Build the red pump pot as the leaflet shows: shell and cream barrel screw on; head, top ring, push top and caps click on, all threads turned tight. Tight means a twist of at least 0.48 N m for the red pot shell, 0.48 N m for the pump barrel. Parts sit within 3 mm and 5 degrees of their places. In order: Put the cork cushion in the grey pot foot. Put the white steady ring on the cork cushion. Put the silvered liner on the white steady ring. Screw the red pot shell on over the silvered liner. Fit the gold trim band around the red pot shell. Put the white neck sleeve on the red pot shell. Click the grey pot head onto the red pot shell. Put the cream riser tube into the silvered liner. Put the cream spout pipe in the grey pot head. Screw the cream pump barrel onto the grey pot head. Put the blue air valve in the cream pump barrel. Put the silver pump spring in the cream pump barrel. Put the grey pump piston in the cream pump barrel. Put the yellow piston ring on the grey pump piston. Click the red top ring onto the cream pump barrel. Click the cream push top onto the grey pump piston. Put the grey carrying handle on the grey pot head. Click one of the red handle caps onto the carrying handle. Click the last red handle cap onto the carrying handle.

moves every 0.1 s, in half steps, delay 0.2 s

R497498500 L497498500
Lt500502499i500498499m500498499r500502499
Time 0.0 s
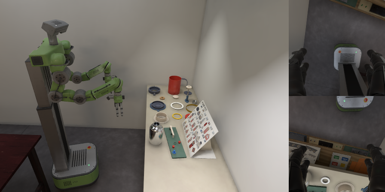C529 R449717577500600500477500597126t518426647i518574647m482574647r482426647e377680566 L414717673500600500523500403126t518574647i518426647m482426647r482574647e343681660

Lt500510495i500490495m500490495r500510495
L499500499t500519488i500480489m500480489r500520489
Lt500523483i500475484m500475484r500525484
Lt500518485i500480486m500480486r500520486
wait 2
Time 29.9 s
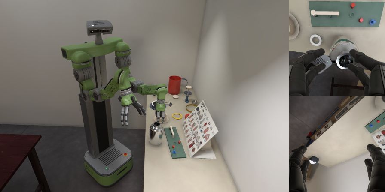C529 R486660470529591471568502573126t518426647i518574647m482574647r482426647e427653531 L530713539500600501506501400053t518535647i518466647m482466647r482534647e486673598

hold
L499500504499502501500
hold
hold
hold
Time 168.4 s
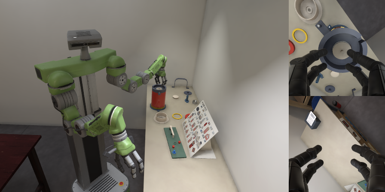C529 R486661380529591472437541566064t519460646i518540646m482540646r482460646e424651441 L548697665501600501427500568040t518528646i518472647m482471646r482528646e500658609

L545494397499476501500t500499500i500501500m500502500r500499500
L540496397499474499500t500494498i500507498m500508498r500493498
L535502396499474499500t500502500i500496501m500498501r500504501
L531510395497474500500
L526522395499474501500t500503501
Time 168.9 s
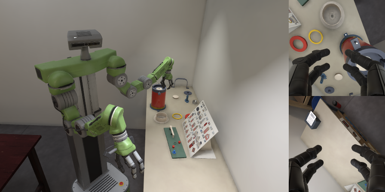C529 R486662380529591472437541566064t519460646i518540646m482540646r482460646e424651441 L559696639501600501414500550029t518523646i518478645m482478645r482521645e503662594

L520536398499476501500
L514550401497476500500m500499500
L507558405497476500500r500501500
L502566411497478500500
L498570415499480501500
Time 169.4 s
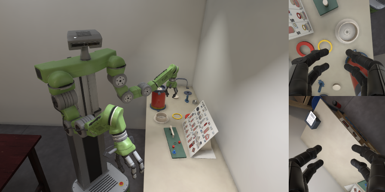C529 R486662380529591472437540566064t519460646i518540646m482540646r482460646e424651441 L565706613500600501405500530036t519526646i518475647m482474646r482525647e501672579

L496574417499480501500
L496574417499478499500
L495572418499478499500
L495572418500480500500
L496572417500480500500
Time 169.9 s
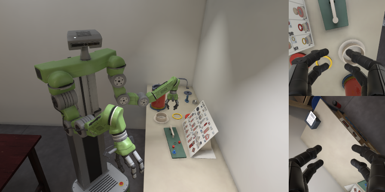C529 R486662380529591472437541566064t519460646i518540646m482540646r482460646e424651441 L564726591500600501401500511036t519526646i518475647m482474646r482526647e496691567

L496570419499480499500
L497568422499480499500
L495558432499482499500
L496542449499488499500
L496524472499492499500
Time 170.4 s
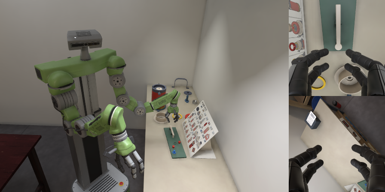C529 R486662380529591472437541566064t519460646i518540646m482540646r482460646e424651441 L564744571500600501400500493036t518526646i518474647m482474646r482526647e491704559

L497510489
L497500497
hold
hold
hold
hold
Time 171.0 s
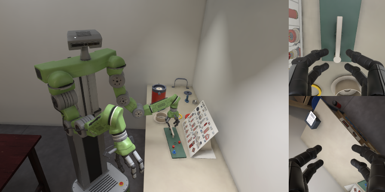C529 R486662380529591472437541566064t519460646i518540646m482540646r482460646e424651441 L564747567500600500401500490036t519526646i518474647m482474646r482526647e490705557

L499498501
Le497464500
L499498501e499464499
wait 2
L496514499500504500500
L493532499499506501500
L494540500
L497534500
L497520500
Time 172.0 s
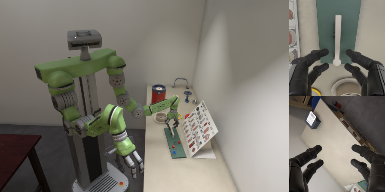C529 R486662380529591472437541566064t519460646i518540646m482540646r482460646e424651441 L563753567499600500400499492036t519526646i518474647m482474646r482526647e489706557

L497506500501500499500
L497498500
Lt500497500i500503500m500502500r500497500
Lt500495500i500505500m500505500r500495500
Li500505500
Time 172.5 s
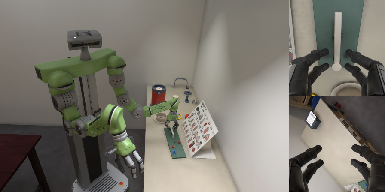C529 R486662380529591472437541566064t519460646i518540646m482540646r482460646e424651441 L563756567500600500400500492035t519526646i518475647m482474646r482526647e488707557

Lt500495500i500505500m500505500r500495500
Lt500495500i500505500m500505500r500495500
Lt500495500i500505500m500505500r500495500
Lt500495500i500505500m500505500r500495500
Lt500495500i500505500m500505500r500495500
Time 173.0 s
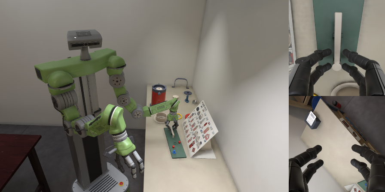C529 R486662380529591472437541566064t519460646i518540646m482540646r482460646e424651441 L563756567500600500400500492019t519518646i518482647m482481647r482518647e488707557

Lt500495500i500505500m500499500r500500499
Lt500495500i500505500m500499499r500500499
Lt500499500i500501500m500502499r500498499
Lt500496498i500508497m500511497r500489497
Lt500491495i500515493m500519494r500482494
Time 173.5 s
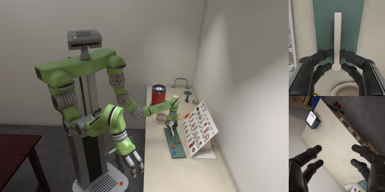C529 R486662380529591472437541566064t519460646i518540646m482540646r482460646e424651441 L563755567500600500400500492010t519513647i518486647m482482647r482518646e488707557

Lt500486493i500521490m500522491r500478491
Lt500487494i500519491
hold
hold
L497476500
L497454500
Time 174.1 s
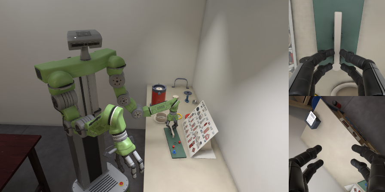C529 R486662380529591472437541566064t519460646i518540646m482540646r482460646e424651441 L563756567500600500400500492007t519512646i518488646m482484647r482516646e488707557

L499438504500502500500
L499434510500506500500
L498428528500514500500
L497428550499522501500
L498426569500532503500
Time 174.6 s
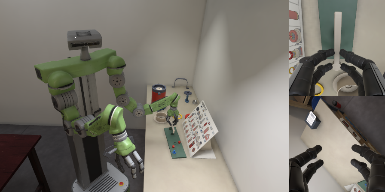C529 R486662380529591472437541566064t519460646i518540646m482540646r482460646e424651441 L564741570500600501400500497007t519512646i518488646m482484647r482516646e491703558

L498424581501538501500
L495424584501540501500
L495422584501540501500
L495420584501540499500
L498422584501540499500
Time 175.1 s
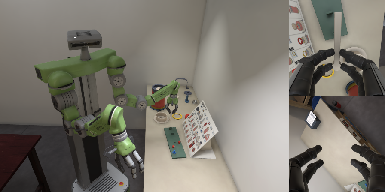C529 R486661380529591472437541566064t519460646i518540646m482540646r482460646e424651441 L563722590499600501404499529007t519512646i518488646m482484646r482516646e495687567

L498422584503540500500
L495422584503538500500
L492426586501540499500
L490430589501542499500
L484438592503544500500
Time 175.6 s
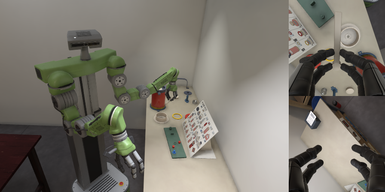C529 R486662380529591472437541566064t519460646i518540646m482540646r482460646e424651441 L563702612501600501421500561007t519512646i518488646m482484646r482516646e499668578

L479446598503544500500
L470460601501546499500
L465474604501548499500
L457490603501546499500
L453500602501546499500
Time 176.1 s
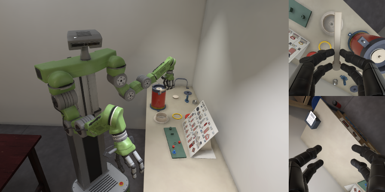C529 R486662380529591472437541566064t519460646i518540646m482540646r482460646e424651441 L558691638501600501452500588007t519512646i518488646m482484646r482516646e500654591

Re501502499 L447512599503546497500e480480550
L446518595503544497500e480492550
L446526589503542497500
L447532582501538499500
L458526565501530499500
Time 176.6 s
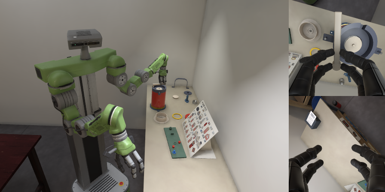C529 R486662380529591472437540566064t519460646i518540646m482540646r482460646e424652440 L545694663503600500491500600007t519512646i518488646m482484646r482516646e496650605

L470520543501520499500
L484510520501510499500
L492504506
hold
L497498497503500500500
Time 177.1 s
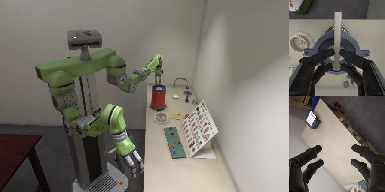C529 R486661380529591472437541566064t519460646i518540646m482540646r482460646e424652440 L539699674503600500507500600007t519512646i518488646m482484646r482516646e493649611

Li500519491m500521491r500480492
L497500500
hold
hold
L496510499499500499500
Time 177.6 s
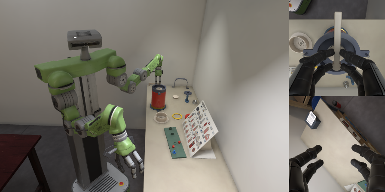C529 R486661380529591472437541566064t519460646i518540646m482540646r482460646e424652440 L539699674503600501507499600007t519512646i518488646m482484646r482516646e493650611

L496522499497498497500
L496534499
L497538500
L496534499
L497524500
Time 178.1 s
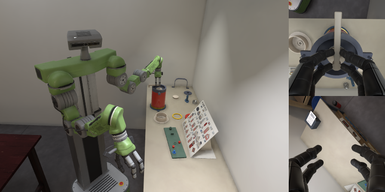C529 R486662380529591472437541566064t519460646i518540646m482540646r482460646e424652440 L539705673504600499506500600007t519512646i518488646m482484646r482516646e493654611

L497516500
L496516499
L496514499
L497512500
hold
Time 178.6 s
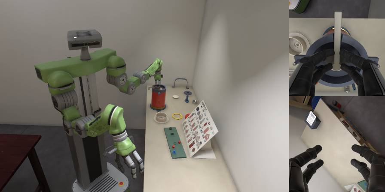C529 R486662380529591472437541566064t519460646i518540646m482540646r482460646e424652440 L539711673504600500506500600007t519512646i518488646m482484646r482516646e493658611

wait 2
Lt500494498i500510496m500511496r500490497
Lt500500501i500501500m500501500r500499500
Lt500501500i500499500m500499500r500501500
Lt500501500i500498500m500498500r500501500
Lt500502499i500498499m500498499r500502499
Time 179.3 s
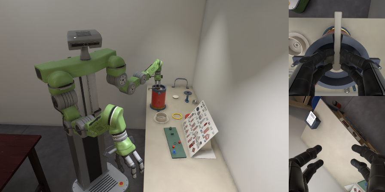C529 R486662380529591472437541566064t519460646i518540646m482540646r482460646e424652440 L539711673504600500506500600009t519513647i518487646m482483647r482517647e493658611

Lt500503500i500498500m500498500r500502500
Lt500509500i500491500m500494500r500507500
Lm500495500r500505500
Lm500497500r500503500
hold
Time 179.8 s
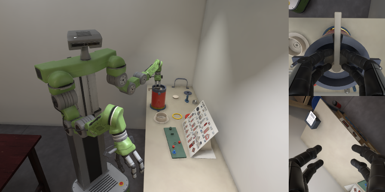C529 R486662380529591472437541566064t519460646i518540646m482540646r482460646e424652440 L539712673504600500506500600021t519519646i518482646m482478647r482522647e493658611

hold
hold
L497478500
L497456497t500503500i500497500m500497500r500503500
L500440489500496500500t500509500i500491500m500492500r500509500
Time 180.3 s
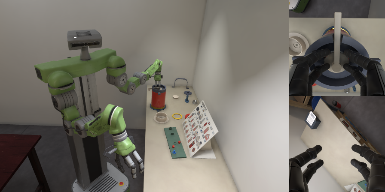C529 R486662380529591472437541566064t519460646i518540646m482540646r482460646e424652440 L539710673504600500506500600030t519523646i518477646m482477647r482523647e493658611

L504442473500488500500t500514500i500486500m500486500r500514500
L511456445499470501500t500517500i500483500m500483500r500517500
L518474415499454501500t500518500i500481500m500481500r500519500
L523486395497444503500t500518500i500481500m500481500r500519500
L524490390497440503500t500518500i500481500m500481500r500519500
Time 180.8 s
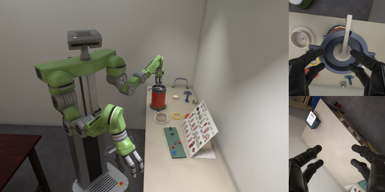C529 R486661380529591472437541566064t519460646i518540646m482540646r482460646e424652440 L542698663504600501487499599066t519542647i518459647m482459647r482541647e493656604

L521492391497440503500t500518500i500481500m500481500r500519500
L517496389497440503500
L513502391494438503500
L507514394494440503500
L503546412496450502500e482526447
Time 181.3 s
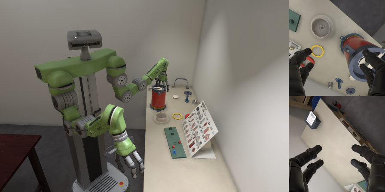C529 R486662380529591472437541566064t519460646i518540646m482540646r482460646e424652441 L547697634502600502437500578113t519565647i518435647m482435647r482565647e491663586

L500580434496462502500e475538454
L497602453496474502500
L496608469497482500500
L497608477500486500500
L495610479500488500500
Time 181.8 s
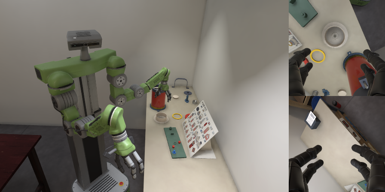C529 R486662380529591472437541566064t519460646i518540646m482540646r482460646e424652441 L547717618500600500416500554114t519565647i518435647m482435647r482565647e486676576

L497604480499490499500
L495598482499490499500
L495576485501492499500
L496554490501494499500
L496524496
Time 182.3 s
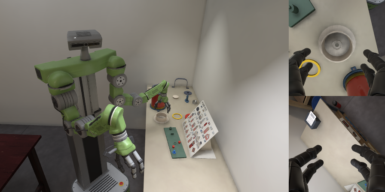C529 R486662380529591472437541566064t519460646i518540646m482540646r482460646e424652441 L547743614500600500411500546114t519565647i518435647m482435647r482565647e483692572

L496506499
hold
hold
L497512500
L496528502500502500500
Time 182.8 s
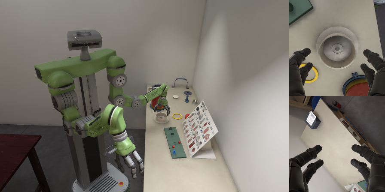C529 R486662380529591472437541566064t519460646i518540646m482540646r482460646e424652441 L547746613500600500411500545114t519565647i518435647m482435647r482565647e482694572

L496538502
L497538500
L497534500
L497526500
L497514500
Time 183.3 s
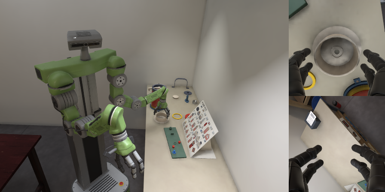C529 R486662380529591472437541566064t519460646i518540646m482540646r482460646e424652441 L546756613500600500411500545114t519565647i518435647m482435647r482565647e482697571

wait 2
L497498500t500495500i500502500m500502500r500499500
Lt500493500i500504500m500504500r500496500
Li500504500
Li500504500m500504500
Li500504500m500504500r500497500
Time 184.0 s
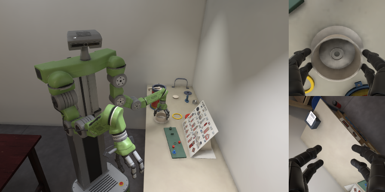C529 R486662380529591472437541566064t519460646i518540646m482540646r482460646e424652441 L546758613500600500411500545107t519560647i518437647m482438647r482563647e482698571

Li500504500r500497500
Lt500498500i500504500m500504500
Lt500497500i500504500m500504500r500497500
Lt500501500i500499500r500497500
Lt500502500i500499500m500499500r500497500
Lt500494501i500509501m500508501r500493501
Lt500481501i500528500m500527500r500474500
Lt500469499i500545495m500544495r500457496
Lt500467498i500548493m500547493r500453494
hold
Li500546493
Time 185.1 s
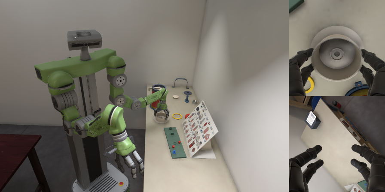C529 R486662380529591472437541566064t519460646i518540646m482540646r482460646e424652441 L546758613500600500411500545095t519556647i518445647m482445647r482556647e482697571

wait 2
L497476500
L497454500
L500436503500498500500
L503428506
L510416515500496500500
L516404524500494500500
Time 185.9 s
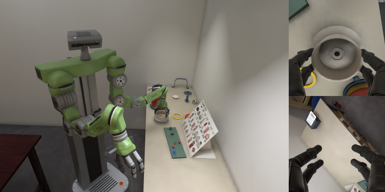C529 R486662380529591472437541566064t519460646i518540646m482540646r482460646e424652441 L547748614500600500411500545095t519556647i518445647m482445647r482556647e483694572

L522394529500492500500
L522392529500490500500
L521392531500490500500
L522390532500490500500
L524392533499490501500
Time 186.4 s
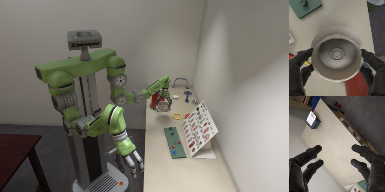C529 R486662380529591472437541566064t519460646i518540646m482540646r482460646e424652441 L552723620500600500408500539095t519556647i518445647m482445647r482556647e491679579

L522392535500488500500
L520396543500484500500
L517404555500476500500
L510426573500464500500
L502454590501452499500
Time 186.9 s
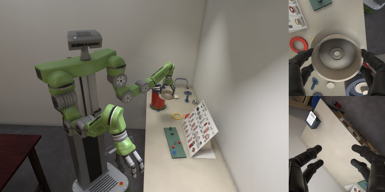C529 R486662380529591472437541566064t519460646i518540646m482540646r482460646e424652441 L558696630499600500404500527095t519556647i518445647m482445647r482556647e501657588

L486484599501442499500
Re501502499 L469506597501436499500e496484554
L454518592503434497500e484492549
Re500498500 L450522588503434497500e481502546
L446526581503436497500e478512543
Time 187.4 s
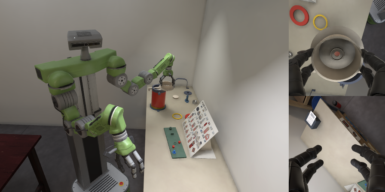C529 R486661380529591472437541566064t519460646i518540646m482540646r482460646e424652440 L556690653499600499402498480095t519556647i518445647m482445647r482556647e503649603

L448524575503442497500
L456522558501454499500
L470514540501468499500
L484508520503482500500
Li501546493m501546494r501454494
